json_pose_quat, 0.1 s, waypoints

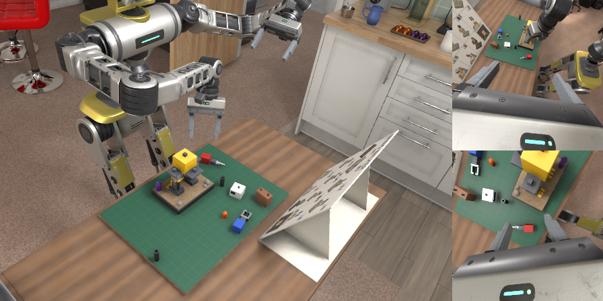R 371 -35 952, 20 -28 -94, -81 -59 0, 66. L 384 271 1142, 3 -80 -59, -100 -4 0, 110. Base. Camera 920 -766 1666, -41 65 -64, 79 60 10
{"right": {"position": [0.371, -0.035, 0.952], "rotation": [0.082, 0.877, -0.447, 0.157], "gripper": 0.066}, "left": {"position": [0.384, 0.271, 1.142], "rotation": [0.313, 0.643, -0.620, 0.324], "gripper": 0.110}, "base": [0.000, 0.000, 0.000]}

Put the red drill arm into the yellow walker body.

{"right": {"position": [0.364, -0.005, 0.909], "rotation": [0.107, 0.817, -0.543, 0.160]}, "left": {"rotation": [0.313, 0.642, -0.620, 0.324]}}
